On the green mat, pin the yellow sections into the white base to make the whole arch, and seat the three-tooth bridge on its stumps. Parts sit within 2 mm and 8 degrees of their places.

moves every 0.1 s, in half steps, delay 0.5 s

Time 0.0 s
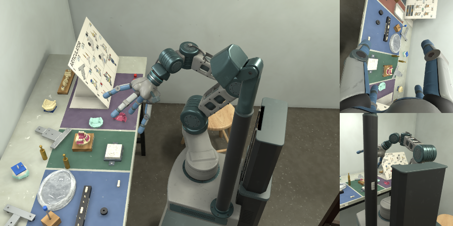C545 R457732485433565465430459559161t500407658i593500658m500593658r407500658e565706499

hold
R500494500
R500482500e500482500
R500466500e500464500
R500452500e498454500
R500448500e497454503
R500452500e498456502
R500458500e500458500
R500460500e500460498
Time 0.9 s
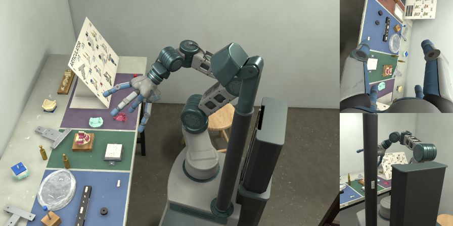C545 R457728485433565465430459559161t500407658i593500658m500593658r407500658e565703500

R500466500e502462498
R500480500e503472497
hold
hold
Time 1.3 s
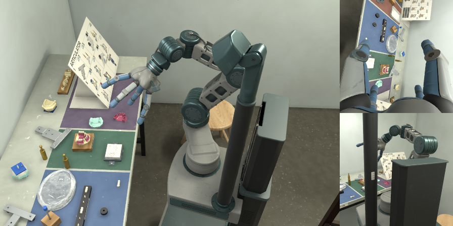C545 R458718485433565465430459559161t500407658i593500658m500593658r407500658e564693500

hold
hold
hold
B500500498
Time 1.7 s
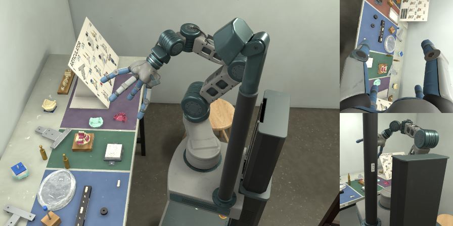C545 R458713485433565465430459559161t500407658i593500658m500593658r407500658e565687499

B500500494
B500500488
B500500481
B500500475
B500500469
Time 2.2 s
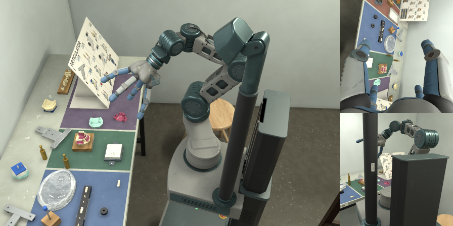C545 R458713485433565465430459559161t500407658i593500658m500593658r407500658e565688499

B500500464
B500500459
R500500502 B500500455
B500500450
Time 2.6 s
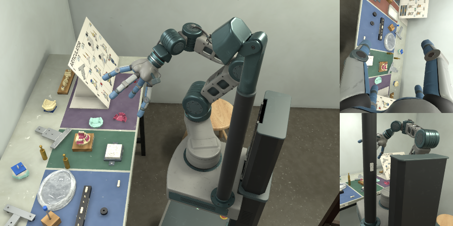C545 R458713489431565468433459562161t500407658i593500658m500593658r407500658e566688499

B500500445
B500500440
B500500437
B500500433
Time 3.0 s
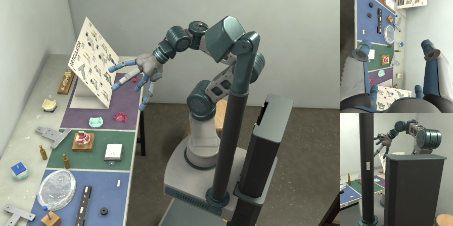C545 R462713499428565476440459569161t500407658i593500658m500593658r407500658e569688497

B500500430
B500500426
B500500424
B500500421
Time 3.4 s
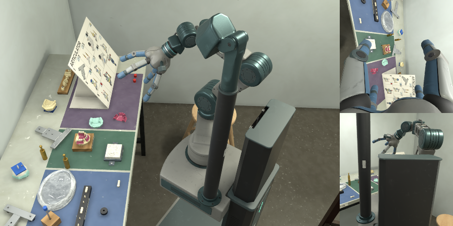C545 R470713517425565491455459580161t500407658i593500658m500593658r407500658e575687491

B500500420
B500500418
B500500417
B500500417
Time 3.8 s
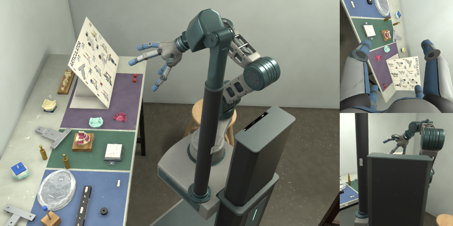C545 R483713533425565509475459588161t500407658i593500658m500593658r407500658e580687485

B500500417
B500500417
B500500418
B500500419
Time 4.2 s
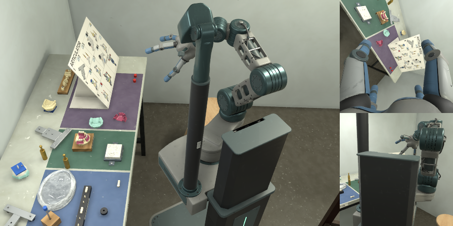C545 R499713546428565525495459591161t500407658i593500658m500593658r407500658e583687479

B500500421
B500500423
B500500426
B500500428
